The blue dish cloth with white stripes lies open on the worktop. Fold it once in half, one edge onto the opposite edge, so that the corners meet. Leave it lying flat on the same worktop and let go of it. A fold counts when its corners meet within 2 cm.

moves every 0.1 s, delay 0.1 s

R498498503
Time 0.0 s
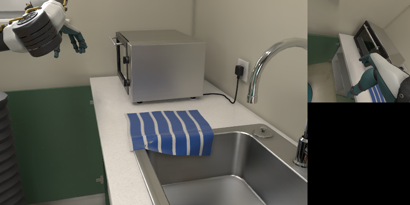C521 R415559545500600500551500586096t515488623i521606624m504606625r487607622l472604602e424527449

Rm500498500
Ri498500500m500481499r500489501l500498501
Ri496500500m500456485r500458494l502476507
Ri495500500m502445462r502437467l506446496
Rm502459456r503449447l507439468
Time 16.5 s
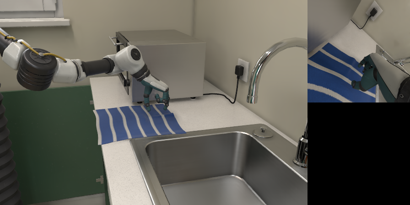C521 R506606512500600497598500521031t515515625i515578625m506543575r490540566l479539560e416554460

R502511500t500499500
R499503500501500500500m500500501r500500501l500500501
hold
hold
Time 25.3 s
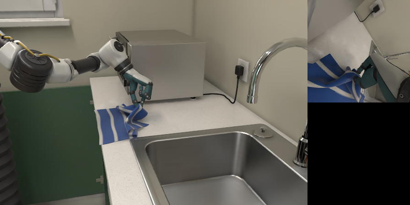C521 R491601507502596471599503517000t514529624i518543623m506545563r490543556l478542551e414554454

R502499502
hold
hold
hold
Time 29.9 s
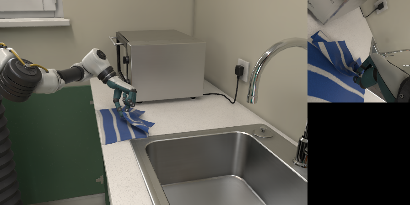C521 R476608503506591460599501516000t514529624i518543623m506545563r490543556l478542551e407559449

R499499501
hold
hold
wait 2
R500499502
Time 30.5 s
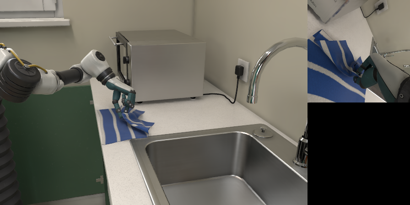C521 R476608503506591460599500517000t514529624i518543623m506545563r490543556l478542551e406559448

hold
hold
hold
R496499500499500500500
R492500499498501500500
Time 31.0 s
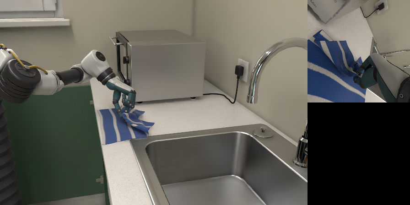C521 R476608503506591460599500517000t514529624i518543623m506545563r490543556l478542551e406560449

R491501498
R492501499
R494500499
hold
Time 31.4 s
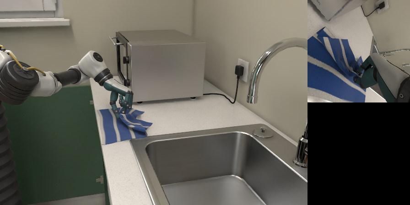C521 R473609502506591458599501516000t514529624i518543623m506545563r490543556l478542551e405561448

hold
hold
Rt501511497i501494497m500500501r499500501
Rt501504499i499507501m500499505r500499502l501498502
Rt501497500i497522503m500499509r500498505l500499504
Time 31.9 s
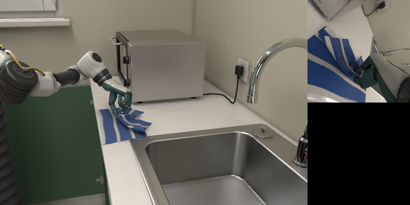C521 R472609502506591458599501516000t514529624i518543623m506545563r490543556l478542551e404560448

Rt501494500i497525502m500501507r500498508l500498505
Ri498521501m500500503r500499507
Ri499510500m500500502l500500502
Ri500503500m500500502r500500502l501500502
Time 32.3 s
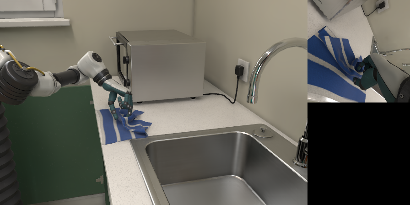C521 R472609502506591458599501516017t515525624i515568625m506544571r490540564l478539556e404560448

Rm500500502
Rl500500502
Rm500499501l500500502
hold
Rm500500501
hold
R499498501500501500500
R499494501500504498500
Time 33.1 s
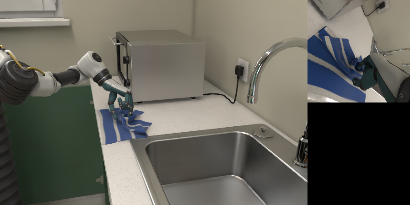C521 R472609502506591458599501516018t515523624i515570625m506544574r490540566l479539560e404560448

R500489501500508497500
R500485502502512496500
R501482503504514494500
R503482504506515493500
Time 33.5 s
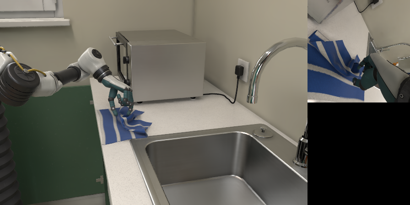C521 R472605502505591460600496502018t515523624i515570625m506544574r490540566l479539560e404562450

R505486506508514494500
R508489508510513494500
R509491510512511494500
R511493512513510494500
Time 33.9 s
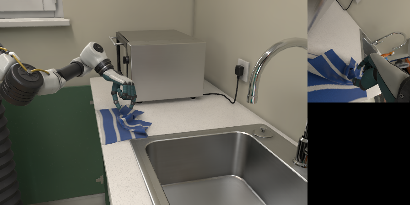C521 R475600505506595471598488482018t515523624i515570625m506544574r490540566l479539560e406564454

R512496512514509495500
R512498513515508495500
R512498513515508495500
R511499512515508495500
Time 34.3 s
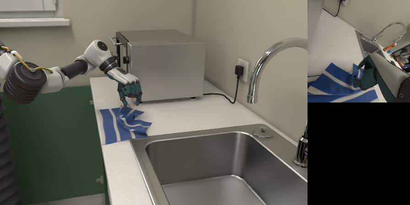C521 R481599511511599490593486466018t515523624i515570625m506544574r490540566l479539560e407563456

R511501512515508495500
R510503511515508496500
R509505510515509496500
R508507509514510496500
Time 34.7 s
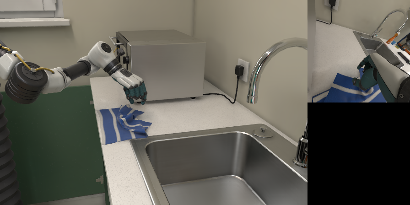C521 R486600516517598510587490452018t515523624i515570625m506544574r490540566l479539560e408563458

R508509509514510497500
R507511509513511497500
R505514507511512498500
R503514504508510499500
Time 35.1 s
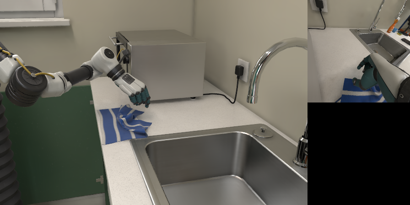C521 R490605520524593526578497438018t515523624i515570625m506544574r490540566l479539560e406567461

R501512501504508500500
R499506500501505500500
R498501501
hold
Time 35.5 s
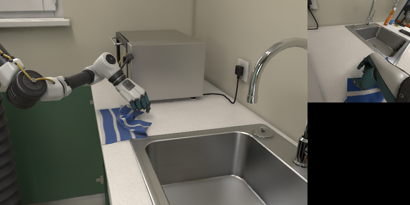C521 R491609521527592528572500430018t515523624i515570625m506544574r490540566l479539560e403572466

R499499500500500500500
hold
R499501500
R499504501
R499507501
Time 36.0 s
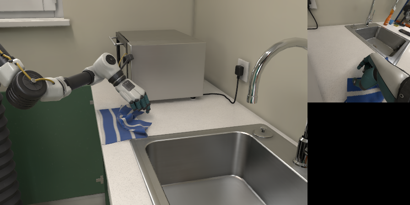C521 R491610521527592528572500430018t515523624i515570625m506544574r490540566l479539560e403572466

R499508501
R499507501
R499504500
R499502500i500499500
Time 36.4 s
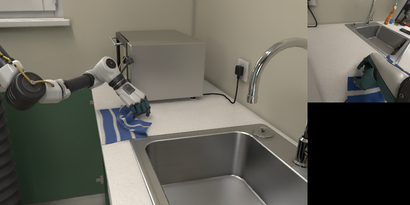C521 R491613521527592528572500430018t515524624i515570625m506544574r490540566l479539560e402573468

Rt500504500i500495499m500500499r500500499l500500499
R499501501t501509499i501491498m500500497r500500497l500500497
Rt500512498i501488497l501500497
R498500502t500511498i501490498m500500497r500500497
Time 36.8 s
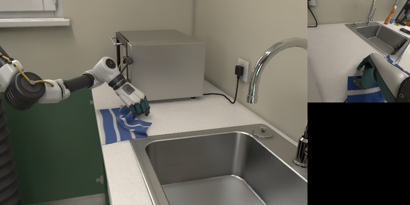C521 R490614521527592529572500430011t516528624i516564624m506544572r490540564l478539558e402573468

R498500502t500509498i501493499m500500497r500500497l501501498
R500498500m500500497l501501498
Rt499505499i500496499m500500497r500500497l500500498
Rt500504499i500496499m500500497r500500497l500500498
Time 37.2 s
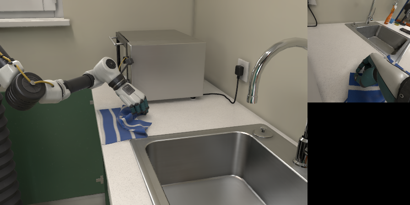C521 R491614521527592528572500430000t517538622i517555622m506544568r490540561l479540555e401574468

Rm500500497l500500498
Rt500503500i500497500m500500497r500501498l500501498
Rt500503500m500500497r500501498l500501498
Rt499493503i499509503m500500501r500501501l500500501
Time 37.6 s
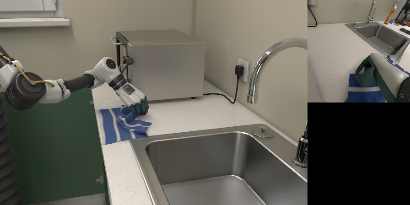C521 R491614521527592528572500430000t516540622i517552622m506544565r490541558l479541553e402574468

Rt499498503i499504503m500500510r500499509l500498507
Rt499499502
Rt499502501i500497501
Rt499495500i499502500
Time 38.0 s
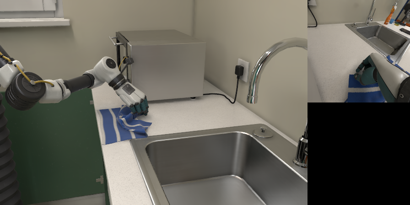C521 R491613521527592529572500430000t516538624i516557626m507544573r491540566l478539559e402573468

R498496501501500500500t499486500i499512499
R497491501502499500500t499491500i499507499
R496487502t500487500i499512500
R494488502t501494500i500506500
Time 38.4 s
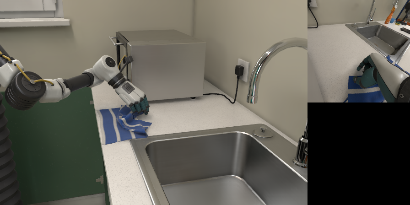C521 R490611521527591530572502431011t515528624i515565625m507544574r490540566l478539559e402573466

R495492502t500496500
Ri500501500
R499498501
hold
hold
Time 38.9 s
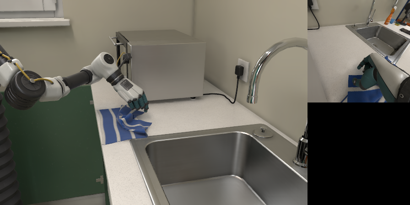C521 R489609522527591530572502431019t515523624i515570625m507544574r490540566l478539559e403572465

R499501500499500499500
R499505500
R499509500499500499500
R500511500
R500509500
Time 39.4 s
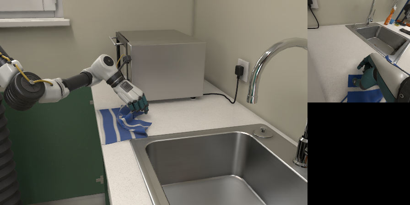C521 R489612522528591529572500431019t515523624i515570625m507544574r490540566l478539559e401573466

R499505500
R499504500
R500503500
R499502501t499501500i500498500
